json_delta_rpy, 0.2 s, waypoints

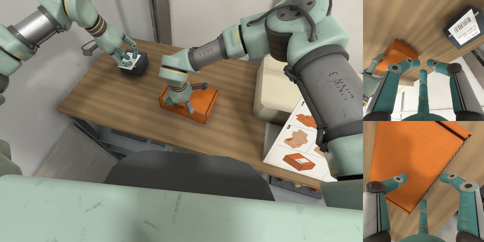R 499 41 928, 23 -9 -97, -91 33 -25, 76, tips 0 -46 146, 40 23 147, -40 22 147. L 594 257 1057, 28 -30 -91, 55 83 -10, 18, tips 0 17 146, 14 -9 147, -15 -9 146. Base. Head 5 60. Camera 94 9 1478, 50 5 -87, 9 -100 0

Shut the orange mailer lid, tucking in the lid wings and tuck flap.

{"right": {"position": {"x": 1.7, "y": -5.6, "z": 20.8}, "rotation": {"roll": 0.6, "pitch": 0.8, "yaw": 0.0}, "thumb": {"thumb_x": 0.0, "thumb_y": -0.2, "thumb_z": 0.0}, "index": {"index_x": 0.5, "index_y": 0.4, "index_z": 0.3}, "middle": {"middle_x": 0.2, "middle_y": -0.6, "middle_z": -0.1}}, "left": {"position": {"x": 4.4, "y": 18.6, "z": 6.9}, "rotation": {"roll": -1.9, "pitch": -6.4, "yaw": -7.9}, "thumb": {"thumb_x": 0.0, "thumb_y": 0.1, "thumb_z": -0.4}, "index": {"index_x": 0.5, "index_y": 0.7, "index_z": 0.1}, "middle": {"middle_x": 0.3, "middle_y": -0.3, "middle_z": 0.1}}, "base": {"forward": 0.0, "left": -0.2, "turn_left": 0.0}}
